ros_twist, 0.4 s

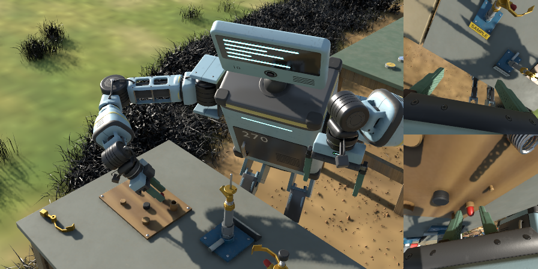R 397 -270 856, -29 57 -77, -89 -46 0, 36. L 461 258 1165, 0 0 -100, 0 -100 0, 110. Base. Camera 1371 334 1914, -74 -35 -58, -43 90 2

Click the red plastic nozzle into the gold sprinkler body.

right_twist: {linear: {x: -0.001, y: 0.000, z: 0.000}, angular: {x: 0.00, y: 0.00, z: 0.00}}
right_gripper: {position: 0.000}
left_twist: {linear: {x: 0.000, y: 0.000, z: 0.000}, angular: {x: 0.00, y: 0.00, z: 0.00}}
left_gripper: {position: 0.110}
cmd_vel: {linear: {x: 0.000, y: 0.000}, angular: {z: 0.000}}
